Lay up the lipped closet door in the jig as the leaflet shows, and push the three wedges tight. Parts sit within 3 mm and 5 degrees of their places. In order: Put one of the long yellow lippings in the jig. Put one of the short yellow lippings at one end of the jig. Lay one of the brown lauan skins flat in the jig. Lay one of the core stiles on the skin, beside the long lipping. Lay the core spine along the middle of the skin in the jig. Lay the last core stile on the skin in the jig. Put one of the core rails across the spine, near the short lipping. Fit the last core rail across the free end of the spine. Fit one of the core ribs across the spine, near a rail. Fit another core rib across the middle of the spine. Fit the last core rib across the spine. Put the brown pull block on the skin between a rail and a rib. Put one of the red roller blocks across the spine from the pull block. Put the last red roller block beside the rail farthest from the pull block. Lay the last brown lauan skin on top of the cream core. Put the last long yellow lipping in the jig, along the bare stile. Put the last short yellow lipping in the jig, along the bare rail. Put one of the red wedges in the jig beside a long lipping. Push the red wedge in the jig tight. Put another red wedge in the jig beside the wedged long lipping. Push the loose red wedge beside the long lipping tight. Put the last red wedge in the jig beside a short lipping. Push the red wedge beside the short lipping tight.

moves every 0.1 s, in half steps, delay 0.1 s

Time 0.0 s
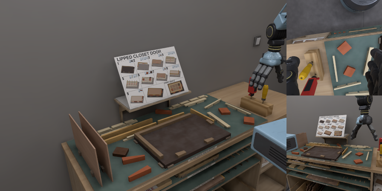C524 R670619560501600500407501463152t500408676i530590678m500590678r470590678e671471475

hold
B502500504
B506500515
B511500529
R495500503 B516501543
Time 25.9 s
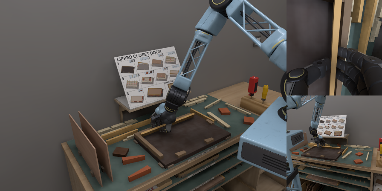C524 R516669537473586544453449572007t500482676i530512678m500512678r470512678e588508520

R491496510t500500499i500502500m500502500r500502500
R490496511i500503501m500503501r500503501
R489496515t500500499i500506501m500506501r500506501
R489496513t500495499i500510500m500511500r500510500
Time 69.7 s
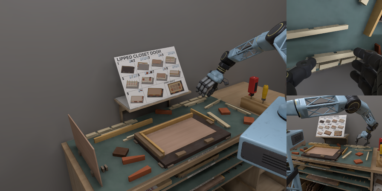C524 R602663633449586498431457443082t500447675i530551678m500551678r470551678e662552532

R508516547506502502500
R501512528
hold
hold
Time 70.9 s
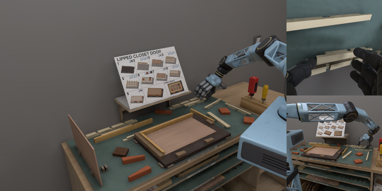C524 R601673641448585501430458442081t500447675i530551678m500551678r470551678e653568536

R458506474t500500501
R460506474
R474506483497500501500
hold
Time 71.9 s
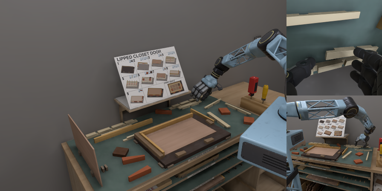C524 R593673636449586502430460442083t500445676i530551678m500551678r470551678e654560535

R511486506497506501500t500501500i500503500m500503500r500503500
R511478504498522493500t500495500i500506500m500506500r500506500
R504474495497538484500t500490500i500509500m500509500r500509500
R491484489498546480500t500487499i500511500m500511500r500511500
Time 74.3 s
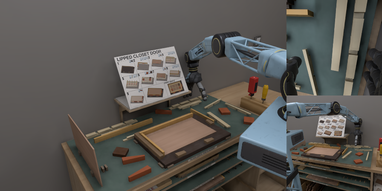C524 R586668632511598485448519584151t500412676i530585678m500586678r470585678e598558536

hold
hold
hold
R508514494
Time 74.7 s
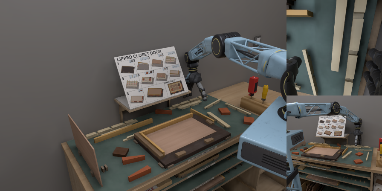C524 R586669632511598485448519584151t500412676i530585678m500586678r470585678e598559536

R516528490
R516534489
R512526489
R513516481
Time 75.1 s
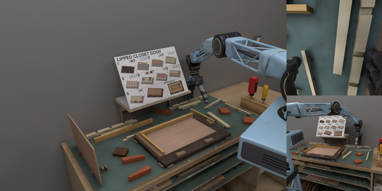C524 R588674630511598485448519583151t500412676i530585678m500586678r470585678e599559537

R516504476
R518502472500502500500
R517500474r500499500
R510500482m500499500
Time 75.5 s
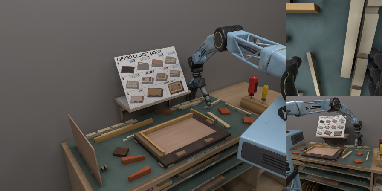C524 R591675626510598486448518584152t500412676i530587678m500587678r470587678e599551536

R504500493
hold
Ri500498500
hold
hold
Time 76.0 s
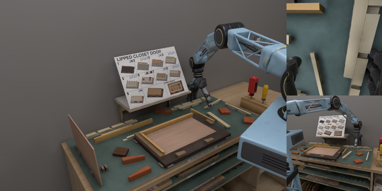C524 R592675624510598485449518584151t500412676i530586678m500586678r470586678e600547536

hold
hold
R499494504
R498488508i500501500
R495486509
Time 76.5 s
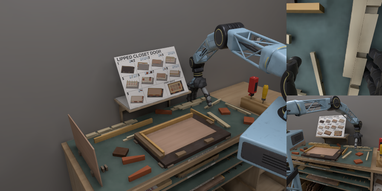C524 R592674624510598485449518584151t500412676i530585678m500586678r470586678e600548536

R495486509t500501500i500498500m500498500r500498500
R499486510502500501500t500505500i500493500m500494500r500495500
R501486511t500508500i500490500m500491500r500492500
R503486511503500503500t500511500i500489500m500490500r500490500
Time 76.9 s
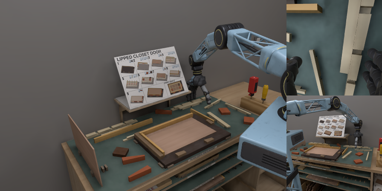C524 R592672626510598486449518584144t500414676i530581678m500582678r470582678e600548536

R504490512t500509500i500490500m500490500r500489500
R508494513504500501500t500508499i500489500m500489500r500489500
R510498514506500502500t500506499i500489500m500489500r500489500
R510498514505502504500t500506499i500488500m500488500r500489500
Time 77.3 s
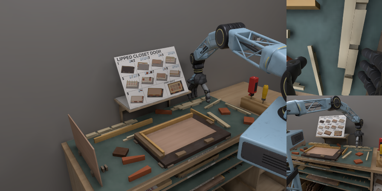C524 R593670629509599488448515584123t500424676i530570678m500571678r470571678e601548536

R511498512505502504500t500507500i500488500m500488500r500488500
R511498512t500508500i500488500m500488500r500488500
R511496512503500503500t500509500i500488500m500488500r500488500
R510496514505500504500t500510500i500488500m500488500r500488500
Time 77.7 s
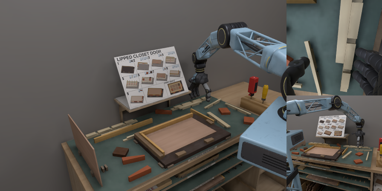C524 R595669632507599491449511585100t500432676i530554678m500555678r470555678e603547536

R510496514506502502500t500511500i500488500m500488500r500488500
R508496513506502502500t500511500i500488500m500488500r500488500
R508496513505500504500t500511500i500488500m500488500r500488500
R510496514505500504500t500510500i500488500m500488500r500488500
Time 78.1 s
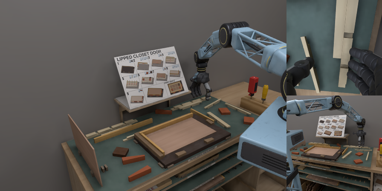C524 R597669635505600495449507586075t500443676i530540678m500541678r470542678e606547537

R508498513t500511500i500490500m500489500r500489500
R506500515504500501500t500511500i500495500m500495500r500495500
R508500515506500502500t500512500i500497500m500496500r500496500
R510498516505502504500t500512500r500498500
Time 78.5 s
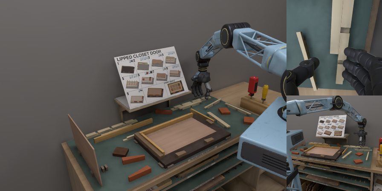C524 R598669638503600497449504586054t500454676i530530678m500530678r470531678e607548537

R508498515505502504500t500512500
R506500515t500503500i500497500m500497500r500497500
R506500515504500501500t500509498i500494499m500494499r500494499
R506500515506500502500t500502500i500499500m500501500r500499500
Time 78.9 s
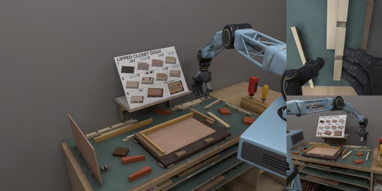C524 R600668642501600500450500587039t500465676i530528678m500528678r470528678e610549537

R508498515t500504499m500500499r500499500
R508498515503500503500t500501500i500503500m500503500r500503500
R506502515503502503500t500501500i500502500
R506506513504502501500r500502500
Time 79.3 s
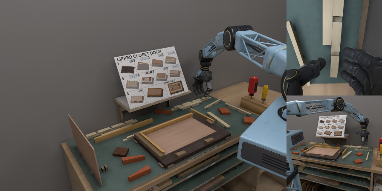C524 R602668645499600503450497587036t500469675i530528678m500527677r470527678e611551538

R504508508504500501500
R503506503
R502502501
hold
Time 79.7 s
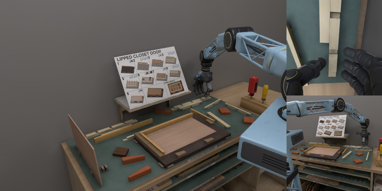C524 R603670647498600505450495587036t500469675i530528678m500528678r470528678e612553538

hold
hold
R498518499
R498538499
R498546499498502499500
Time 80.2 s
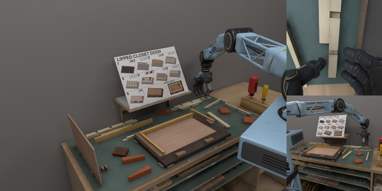C524 R602672647498600505450495587036t500469675i530528678m500528678r470528678e612554538

R500536500
R498520499
hold
R500502500
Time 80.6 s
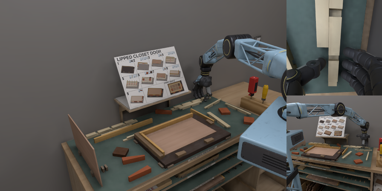C524 R602678647499600504451496587036t500469675i530528678m500528678r470528678e612561539

Ri500499500m500499500r500499500
Rt500504500i500496500m500496500r500495500
hold
R500502500i500496500m500496500
Rt500504500i500496500m500496500r500495500
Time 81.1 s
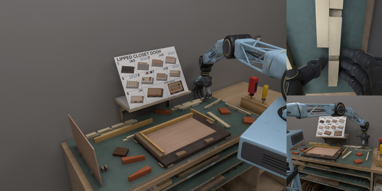C524 R602678647499600504451496587031t500471675i530525678m500525678r470524678e612561539

Rt500504500i500496500m500496500
Ri500496500m500496500r500496500
Rt500504500i500496500m500496500r500495500
Rt500504500i500496500m500496500r500495500
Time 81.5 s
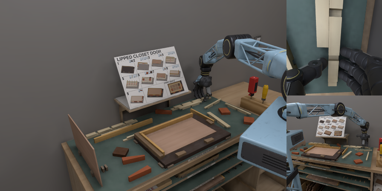C524 R602678647499600504451496587024t500473676i530521678m500521678r470520678e612561539

Rt500505500i500496500m500496500r500495500
Rt500499500i500496500m500496500r500501500
Rt500501499i500501500m500501500r500499499
Rt500510497i500497499m500497499r500495498
Rt500519493i500493497m500493497r500490497
Rt500525490i500488496m500489496r500487496
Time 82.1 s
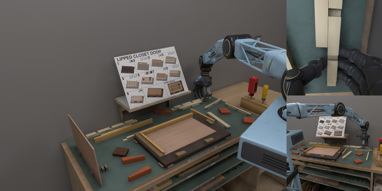C524 R602678647499600504451496587022t500473676i530518678m500518678r470518678e612562539

Rm500489496
Ri500488496m500489496r500487495
Rt500522491
Rm500489496
R500496500
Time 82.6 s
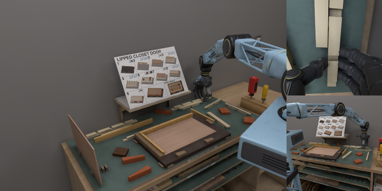C524 R602678647499600504451496587018t500476675i530517678m500517677r470517678e612561539

R501472498503500499500
R501442496504500495500
R504422493505502491500
R507426485506504487500
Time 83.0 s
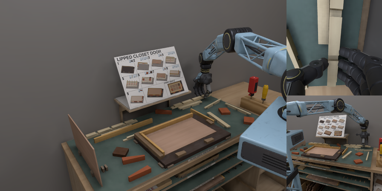C524 R602671646501600506451495587018t500476675i530518678m500517677r470517678e611553538

R512432470507504485500e461394477
R514434456507504485500e455392470
R518440445504504487500
R517450440504504489500
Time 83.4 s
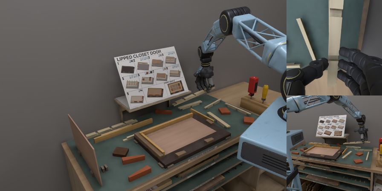C524 R605656639511599512453494588018t500476675i530518678m500517677r470517678e604531533

R513454435504504487500
R507454427505504485500
R498456422506504483500
R491460424506506483500
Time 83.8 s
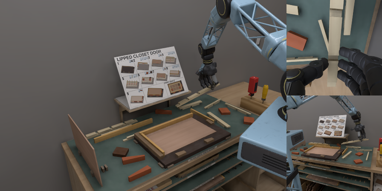C524 R608646625520597516455494589018t500476675i530518678m500517677r470517678e596510523

R486466428506506481500
R483468431507506477500
R479468434507506477500
R476468438507506477500
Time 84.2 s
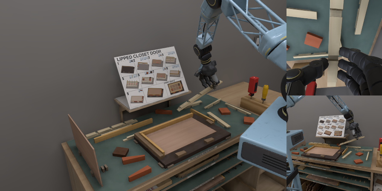C524 R606638609534592521458495590018t500476675i530518678m500517677r470517678e579498510

R467462441508506475500e400490432
R450450441508508469500e406490427
R440446447509508467500e414498430
R440450457510508470500e414512434
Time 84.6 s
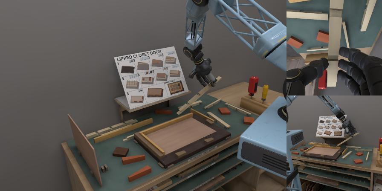C524 R598629597551582525461496592018t500476675i530518678m500517677r470517678e560494496

R444462467509508473500
R447476470508506475500
R461488479506504481500
R480496491
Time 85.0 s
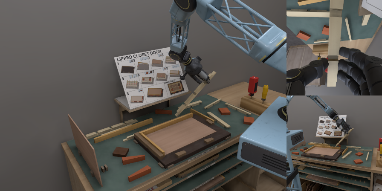C524 R588621589565570528464496593018t500476675i530518678m500517677r470517678e544497483

Rt500521492i500487495
hold
R498500499
hold
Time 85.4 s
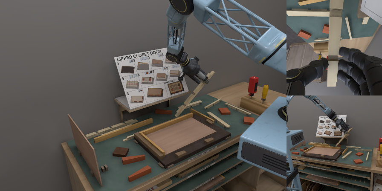C524 R587621589567569528465496594018t500476675i530517678m500517677r470517678e540499481

hold
R499518502
R497534501497500501500
R494536500497498501500
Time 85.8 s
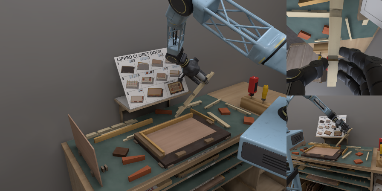C524 R586623589567569528465496594018t500476675i530517678m500517677r470517678e540500481

R491524495
R483512488
R472504482
R461500477
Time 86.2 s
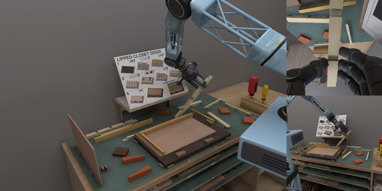C524 R583628587567569528464497593018t500476675i530517678m500517677r470517678e538503482

R455498470499500502500
R451498469
R451500471
R452500472
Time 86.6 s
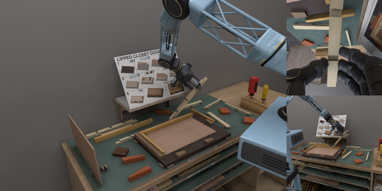C524 R574628582566570528464496593018t500476675i530517678m500517677r470517678e535502477

R453500470
R451500469
R451500471
R452500472
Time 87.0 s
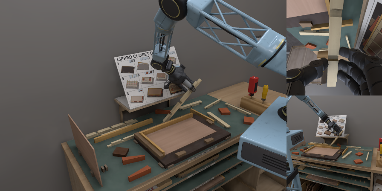C524 R565628576566570528464496593018t500476675i530517678m500517677r470517678e531502471

R452500472
R455500470
R460500474
R476500484
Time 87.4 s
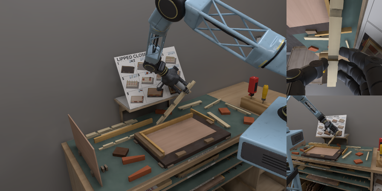C524 R553628569566570528464496593018t500476675i530517678m500517677r470517678e528503466

hold
hold
hold
hold
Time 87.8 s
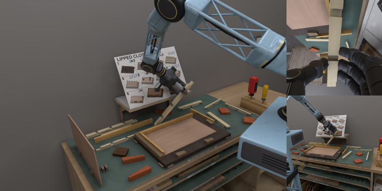C524 R551628568566570528464496593018t500476675i530517678m500517677r470517678e527503465

R503476499498498508500
R507460498492496516500
R516470497489492528500
R519500494486488535500
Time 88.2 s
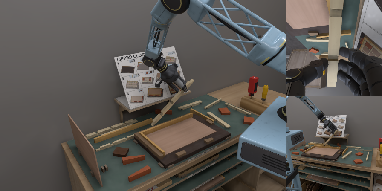C524 R552623567560575527462497593018t500476675i530517678m500517677r470517678e532496465

R518526489484486541500
R518542483481486544500e591444544
R515550480483488539500
R511556478486490531500
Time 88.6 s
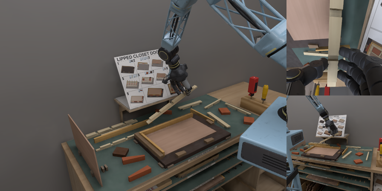C524 R555629565537590523455496589018t500476675i530517678m500517677r470517678e549482472

R508558475487492527500
R510556476487492525500
R511556478488492523500
R509558478489494522500
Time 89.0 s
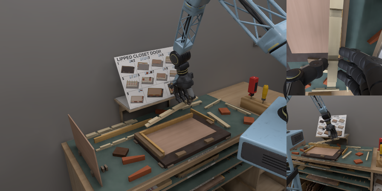C524 R557642559515598515450495586018t500476675i530517678m500517677r470517678e562480483

R509558480489494520500i500486494m500488495
R509558480490494518500
R508558484491496516500
R505562485491496514500
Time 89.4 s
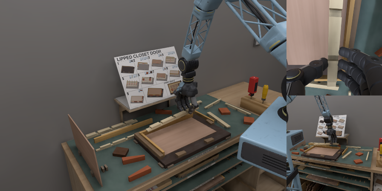C524 R558655554502600508447494584018t500476675i530517677m500517677r470517678e574483495

R504562489494498511500
R504558493
R501536496
R498514499
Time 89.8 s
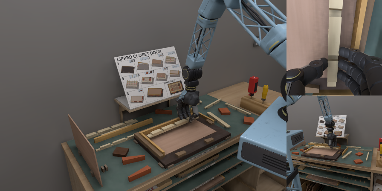C524 R558666553497600505446494584018t500476675i530517677m500517677r470517678e580491506

hold
hold
hold
R500510500
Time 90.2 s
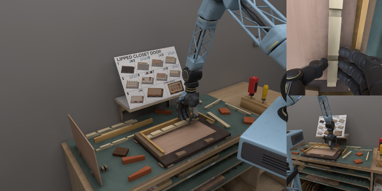C524 R558668553497600505446494584018t500476675i530517677m500517677r470517678e580493507

R499520497502500501500t500516495i500490496m500492497r500490497
R498516499t500505499i500497499m500497499r500497499
Rt500499500i500501500m500501500r500501500
hold
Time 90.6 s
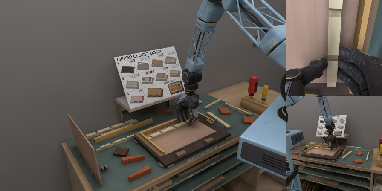C524 R558670552497600506446493584019t500475676i530517677m500517677r470517678e579494508

Ri500501500m500501500r500501500
Rt500499500i500501500m500501500
Rt500497500i500503500m500503500r500503500
Rt500496500
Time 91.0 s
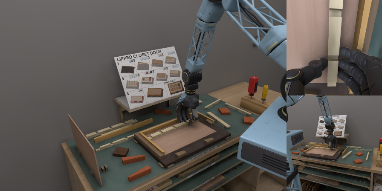C524 R558670552496600506446493584023t500474675i530520678m500520678r470520678e580494508

hold
Rt500496500
R501500498501502503500
R503496497512502508500t500492500i500507500m500507500r500507500
R504492493523500512500t500494500i500505500m500504500r500505500
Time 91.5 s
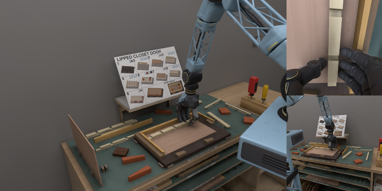C524 R558670552496600506446493584028t500471675i530522678m500522678r470521678e580494508

R504490489529500516500t500491501i500508500m500507500r500508500
R498490487529500516500t500490500i500508500m500508500r500509500
R479492480522500511500t500492501i500508500m500509500r500509500
R455496470512500508500t500493501i500506500
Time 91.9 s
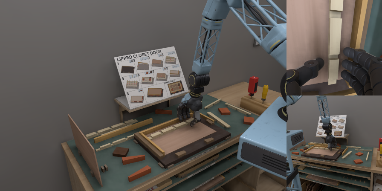C524 R558668551486596524449472581042t500464675i530529678m500529678r470529678e584490507

R442498466509500505500t500495501
R444500467509500505500
R445502469509500505500
R448502472507500504500
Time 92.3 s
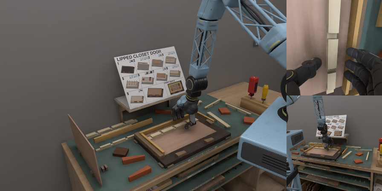C524 R549667545482593531450464579053t500459676i530535678m500535678r470535678e576490502

R461504489505500504500
R474504508
R481504519
R484504524t500498501
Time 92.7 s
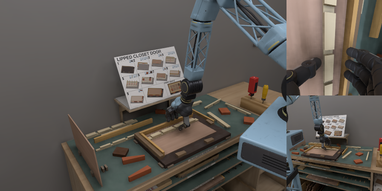C524 R540666542479592535451460577054t500459676i530535678m500535678r470536678e570490499

R484504524
R486504525t500499501
R485506527t500500501
R486506523
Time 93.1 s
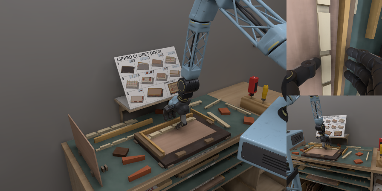C524 R537666547479592534451460577055t500457676i530535678m500535678r470536678e569491499

R491506516t500501500
hold
Rt500501500
R499504502
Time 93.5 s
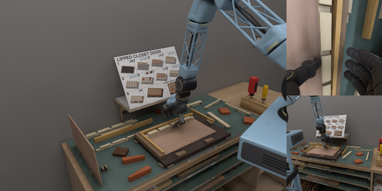C524 R535666549479592534451460577054t500459676i530535678m500535678r470536678e568492499

hold
Rt500501500
hold
R499504502
R496504505t500501501
R495504509
